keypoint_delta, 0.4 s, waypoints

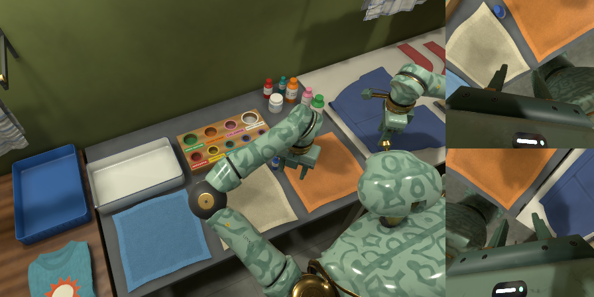R 445 781 627, 0 100 0, 26 0 96, 50. L 167 804 521, 0 100 0, 90 0 -44, 50. Base. Camera 967, -3 80 60, 100 4 0

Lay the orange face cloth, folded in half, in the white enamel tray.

R481537518472499515526499486 L505530525507500530493500470
